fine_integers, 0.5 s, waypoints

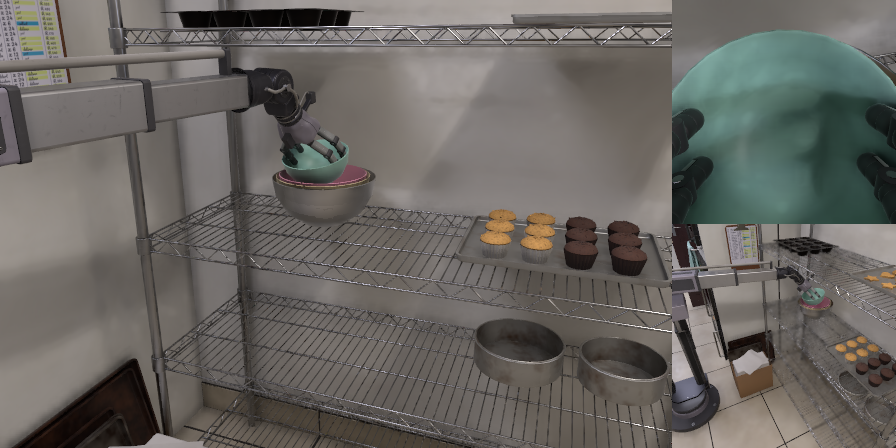R 247 1029 157, 11 67 -73, 99 -17 -1, 103, tips 18 -59 147, 18 60 147, -18 59 147, -18 -59 147. Camera 783 -200 448, -35 88 -32, 93 37 -1
24691,102915,15725,-19498,-16375,-7587,10348,1845,-5913,14715,1842,6035,14664,-1842,5909,14718,-1842,-5892,14726

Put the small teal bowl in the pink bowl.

25965,104036,12365,-21304,-17472,-5655,12581,1945,-7215,14417,1842,7095,14427,-1842,8313,13799,-1842,-7891,14024
